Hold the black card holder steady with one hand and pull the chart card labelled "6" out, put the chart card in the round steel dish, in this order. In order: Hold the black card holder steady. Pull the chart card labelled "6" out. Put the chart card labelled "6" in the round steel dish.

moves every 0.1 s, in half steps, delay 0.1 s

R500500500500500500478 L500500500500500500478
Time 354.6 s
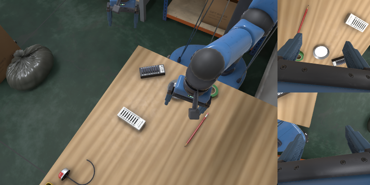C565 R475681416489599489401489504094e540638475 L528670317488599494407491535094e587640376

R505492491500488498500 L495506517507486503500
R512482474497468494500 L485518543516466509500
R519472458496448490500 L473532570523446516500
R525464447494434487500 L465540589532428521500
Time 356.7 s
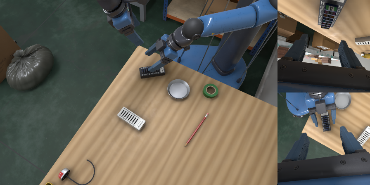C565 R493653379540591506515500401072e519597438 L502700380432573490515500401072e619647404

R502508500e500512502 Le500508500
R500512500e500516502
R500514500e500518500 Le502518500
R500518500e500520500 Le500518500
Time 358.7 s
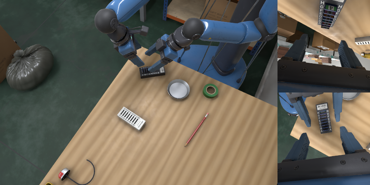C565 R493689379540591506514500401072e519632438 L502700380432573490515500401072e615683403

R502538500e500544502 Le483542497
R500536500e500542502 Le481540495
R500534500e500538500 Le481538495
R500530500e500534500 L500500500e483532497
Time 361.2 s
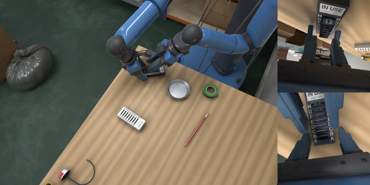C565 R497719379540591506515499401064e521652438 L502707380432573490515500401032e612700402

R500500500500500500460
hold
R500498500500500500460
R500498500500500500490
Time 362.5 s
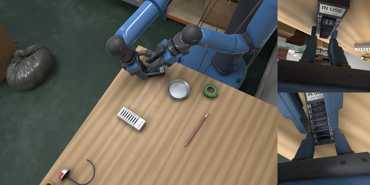C565 R497719379540591506515499401046e521652438 L502708380433573490515500401032e612700402

L502514500
L500512500
L500508500
hold
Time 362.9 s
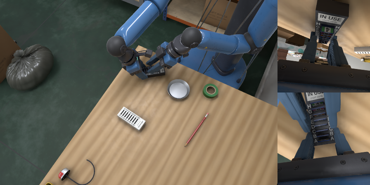C565 R497719379540591506515499401046e521652438 L502711380432573490515500401032e614700403

hold
L500500500500500498468
hold
hold
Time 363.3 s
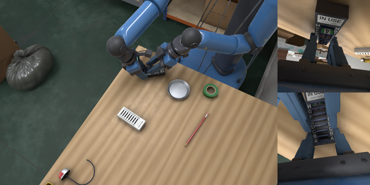C565 R497719379540591506515499401046e521652438 L502711380433574490515500401032e613700402

hold
hold
hold
L500494500
L500486500
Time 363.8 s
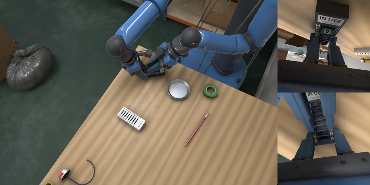C565 R497719379540591506515499401046e521652438 L502711380433574490515500401023e613700402

L500480502
L500476502
L500472500
L500470500
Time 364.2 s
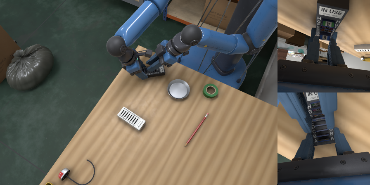C565 R497719379540591506515500401046e521652438 L502706380433574490515500401023e611700402

L502472500
L502474500
L500484500
hold
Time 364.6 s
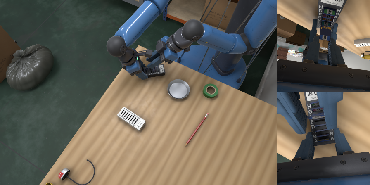C565 R497719379540591506515499401046e521652438 L502701380433574490515500401023e608700401

hold
R500500500500500500525 L513500492502500498509
L527500481
L540500473501500496500
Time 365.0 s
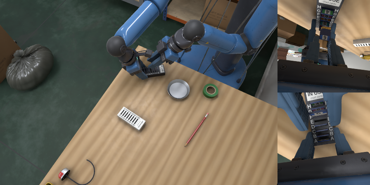C565 R497719379540591506515499401046e521651438 L505701378434574490515500401023e609700402

L547500468501498492500
L551502467501498492500
R500496500500500500540 L551504467501500492500
R498484500500500500540 L551502465501500492500
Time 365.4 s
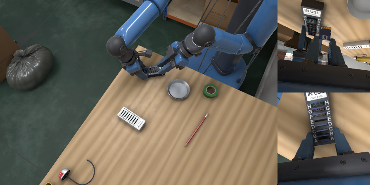C565 R497719379540591506515499401054e521651438 L516701370438578491515500401024e614700403

R494468501500500498540 L549504465501500492500
R488456502501500496500 L549508467501500494500
R483446505501500496500 L549512467501500494500
R478446514501500494500 L545514468501498492500
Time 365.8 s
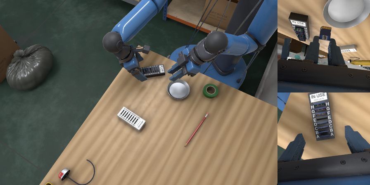C565 R494709379542590506515499401094e519649438 L527703363442581492515501401024e617699405

R473454521501500494500 L540514473501498492500
R475466521501500494500 L531510478
R484478515 L522508484499500496500
R493488507502500498500 L513506492
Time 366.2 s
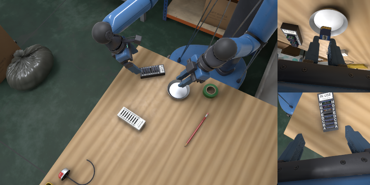C565 R489702383546589506515499401094e515646439 L534706358446584492516500401024e617699407

hold
hold
hold
L496510501
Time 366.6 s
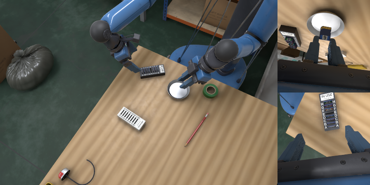C565 R489701383546588507515500401094e515645439 L535706357446584492516500401024e618699407

L494522499
L496524499500502500500
L496520499
L490516500
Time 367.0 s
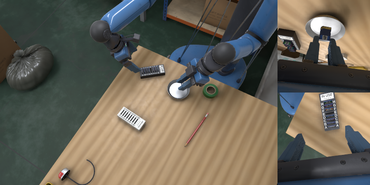C565 R489701383546588507515500401094e515645439 L534711357446584492515500401024e619699408

L484512499
L483508497
L485510496500500500509
L487514498
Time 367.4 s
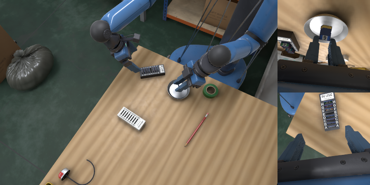C565 R489701384546588507515500401094e515645439 L530713357446584492515500401024e617699407

L489516498
L492518499
L494514499
L498508500
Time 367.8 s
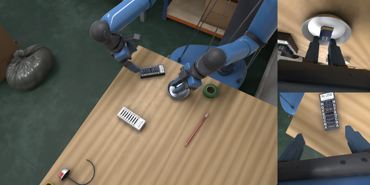C565 R489701383546588507515500401094e515645439 L528717356446584492515500401024e617699407

hold
hold
L500500500500500500512
hold
hold
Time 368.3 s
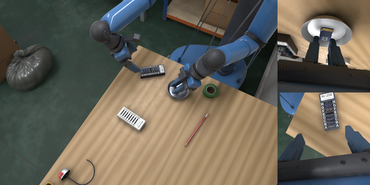C565 R489701383546588507515500401094e515645439 L528717356446584492515500401024e617699407

hold
L502496500
L504474501500500502500
L506448499499500506540
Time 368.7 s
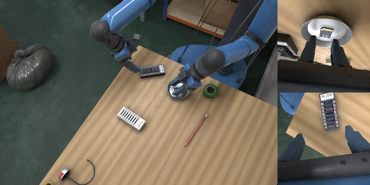C565 R489701383546588507515500401094e515645439 L528716356446584492515500401036e617699407

L499426492498500511540
L490414488498500514540
L485430486498500513530
L486452488499500508500
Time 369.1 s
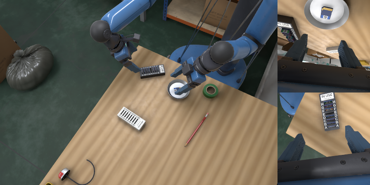C565 R489701384546588507515500401094e515645439 L528700354439579491515500401086e612700402

L491476493501500506500
hold
hold
hold
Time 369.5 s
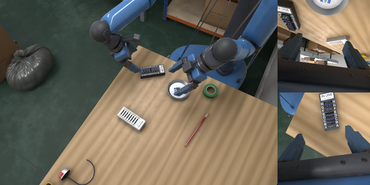C565 R489701383546588507515500401094e515645439 L526695353436577491515501401094e610700401

hold
hold
hold
L500498500
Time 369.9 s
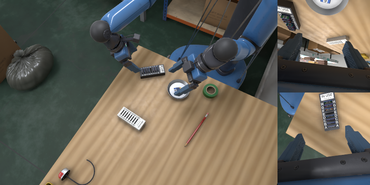C565 R489701383546588507515500401094e515645439 L526696353436577491515501401094e610700401

hold
hold
hold
hold
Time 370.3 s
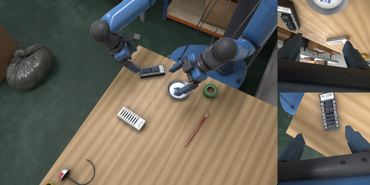C565 R489701383546588507515500401094e515645439 L526695353436577491515501401094e610700401

hold
hold
hold
hold
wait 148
done
